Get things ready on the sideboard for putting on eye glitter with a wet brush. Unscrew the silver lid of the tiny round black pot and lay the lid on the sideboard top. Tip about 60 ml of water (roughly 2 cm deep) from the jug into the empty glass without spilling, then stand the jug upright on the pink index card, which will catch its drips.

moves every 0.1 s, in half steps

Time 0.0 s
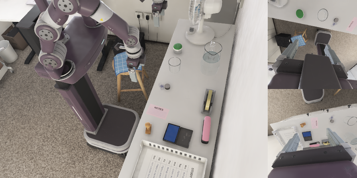C554 R471715420500600500533500594094e423608420 L502716517499600500466500406094e456607513

R497498499 L497498499
R497502499 L497502499
R497514499e502516499 L497512499e500516500
R497528499e500532500 L497528499e500532500
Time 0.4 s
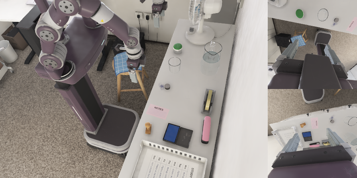C554 R471718420500600500533500594094e423609420 L502719517499600500466500406094e456609513

R497540499e500542500 L497540499e502542499
R497550499e506546499 L497550499e507546500
R497548499e504544500 L497546499e504544500
R497542499e502542499 L499542498e502542499
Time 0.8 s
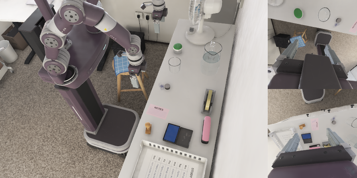C554 R471728420500600500533500594094e424618420 L502729517499600500466499406094e457618513

R497538499e500542500 L497538499e500542500
R497538499e500542500 L497538499e499542498
R497540499e500542500 L497538499e500542500
R497540499e500542500 L497538499e500542500
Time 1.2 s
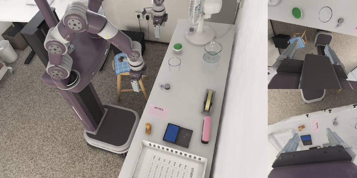C554 R471737420500600500533500594094e424627420 L502738517499600500466499406094e457627513

R497540499e500542500 L497540499e500542500
R497540499e500542500 L497540499e500542500
R497532499e496538500 L497532499e496538500
R497518499e493526500 L497516499e493526500
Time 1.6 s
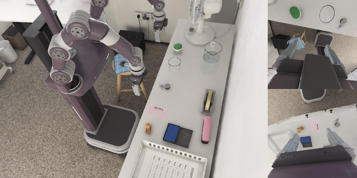C554 R471745420500600500533500594094e423636420 L502746517499600500466499406094e456636513

hold
hold
L497500499
hold
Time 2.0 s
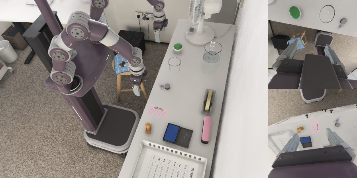C554 R471745420500600500533500594094e422637420 L502746517499600500466500406094e456637513

hold
R511510512500520500497
R526524529500542500490
R543540547500566500500
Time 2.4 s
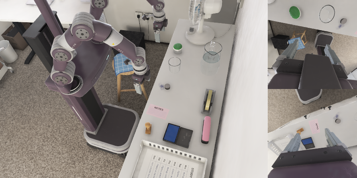C554 R475749424499600500552501585084e426640422 L502746517499600500466500406094e456637513

R554552559499586498493
R560558565501594497500
R563560565501596497495
R562562564501594497500
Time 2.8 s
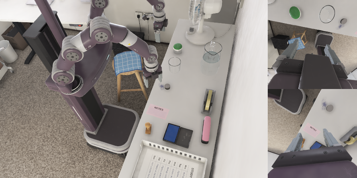C554 R488762438499600499595502531072e439653429 L502746517499600500466500406094e456637513

R560564565501594497495
R561568566501596497500
R560570565500596496495
R554570559500596496500
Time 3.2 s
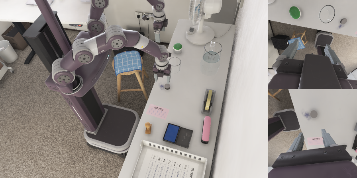C554 R501777452498600499592501461062e450672438 L502746517499600500466500406094e456637513

R548570551501592495500
R536574539502574496500
R524576525501552497500
R511566512501538497500
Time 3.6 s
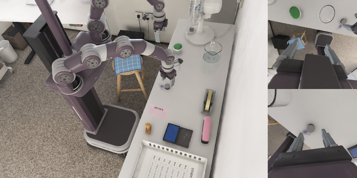C554 R508793460498600499562500422062e455693443 L502746517499600500466500406094e456637513

R502548503502526496500
R500524500502514496500
hold
R497500499499500498500
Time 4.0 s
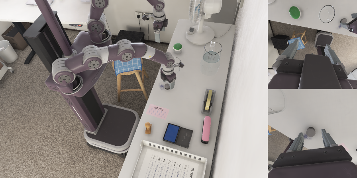C554 R509798460500600500555500416062e456699443 L502746517499600500466500406094e456637513

hold
R497498499
hold
hold
R496496498
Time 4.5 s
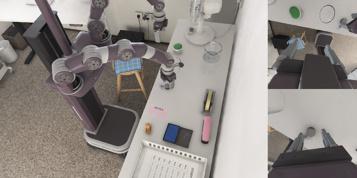C554 R508798460500600500555500416062e456699443 L502746517499600500466499406094e456637513

hold
hold
hold
R494504501500500500492
R489510504500500500487
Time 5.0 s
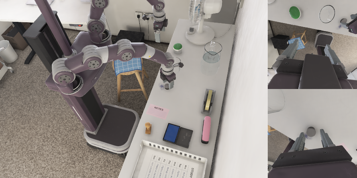C554 R508799460500600500555500416049e455698443 L502746517499600500466499406094e456637513

R489516504
R492518502
R496516500
R497510499
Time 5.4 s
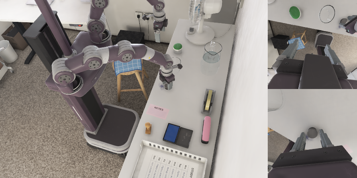C554 R507803461499600500555500416049e455701444 L502746517499600500466499406094e456637513

R499502498
hold
R497498499502500499460
R497498499502500499460
